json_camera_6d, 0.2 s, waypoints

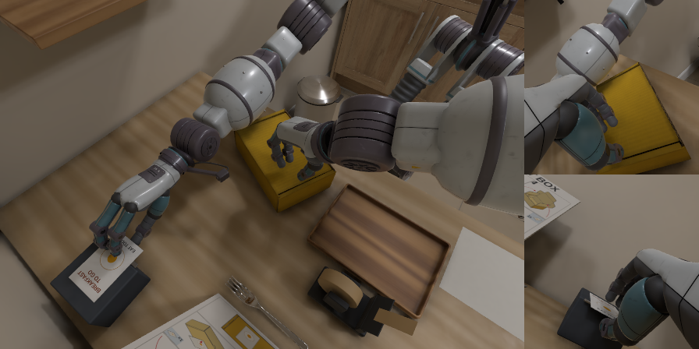R -268 131 529, -42 88 20, -38 3 -93, 30, tips 21 32 153, 29 82 155, 6 83 155. L 71 -20 594, -5 55 84, 61 68 -41, 30, tips 21 -32 153, 30 -83 154, 6 -83 154. Base. Camera 1381, 0 -55 -84
{"right": {"position": [-0.268, 0.131, 0.529], "rotation": [0.824, 0.468, -0.320, -0.375, 0.027, -0.926], "gripper": 0.030, "thumb": [0.021, 0.032, 0.153], "index": [0.029, 0.082, 0.155], "middle": [0.006, 0.083, 0.155]}, "left": {"position": [0.071, -0.020, 0.594], "rotation": [0.789, -0.493, 0.366, 0.613, 0.678, -0.406], "gripper": 0.030, "thumb": [0.021, -0.032, 0.153], "index": [0.030, -0.083, 0.154], "middle": [0.006, -0.083, 0.154]}, "base": [0.000, 0.000, 0.000]}

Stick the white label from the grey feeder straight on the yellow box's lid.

{"right": {"position": [-0.268, 0.131, 0.529], "rotation": [0.824, 0.468, -0.320, -0.375, 0.027, -0.926], "gripper": 0.023, "thumb": [0.021, 0.035, 0.154], "index": [0.029, 0.077, 0.155], "middle": [0.006, 0.078, 0.155]}, "left": {"position": [0.071, -0.020, 0.594], "rotation": [0.789, -0.493, 0.366, 0.613, 0.678, -0.407], "gripper": 0.030, "thumb": [0.021, -0.032, 0.153], "index": [0.030, -0.082, 0.154], "middle": [0.006, -0.083, 0.154]}, "base": [0.000, 0.000, 0.000]}
